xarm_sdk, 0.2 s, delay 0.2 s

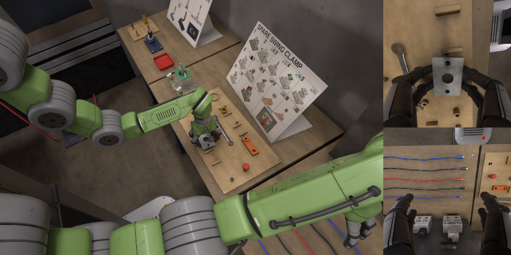R 561 -321 269, 0 0 -100, 0 100 0, 126, tips 18 -74 147, 18 74 147, -18 74 147, -18 -74 147. L 471 115 15, 0 0 -100, -99 16 0, 50, tips 19 34 146, 18 -33 146, -18 -32 146, -18 34 146. Base. Camera 299 -316 817, 15 53 -83, 88 -46 -14
right.set_servo_cartesian([560.7, -320.5, 269.4, 180.0, -0.1, 180.0])
right.set_gripper_position(850)
right.move_thumb(18.4, -73.8, 146.7)
right.move_index(18.4, 73.7, 146.7)
right.move_middle(-18.4, 73.7, 146.7)
right.move_ring(-18.4, -73.7, 146.7)
left.set_servo_cartesian([470.7, 115.0, 14.8, 179.9, 0.0, -99.5])
left.set_gripper_position(339)
left.move_thumb(18.6, 33.8, 146.3)
left.move_index(18.4, -32.6, 146.0)
left.move_middle(-18.4, -32.0, 146.0)
left.move_ring(-18.4, 34.3, 146.1)
base.move(0.0, 0.0, 0.0)

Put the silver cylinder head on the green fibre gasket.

right.set_servo_cartesian([560.9, -320.7, 269.3, 180.1, -0.2, 180.0])
left.set_servo_cartesian([483.0, 167.5, 73.9, 180.1, 0.0, -98.1])
left.set_gripper_position(238)
left.move_thumb(18.5, 17.1, 142.3)
left.move_index(18.4, -9.7, 140.2)
left.move_middle(-18.4, -9.2, 140.1)
left.move_ring(-18.4, 10.3, 140.3)
base.move(0.0, 0.2, 0.0)
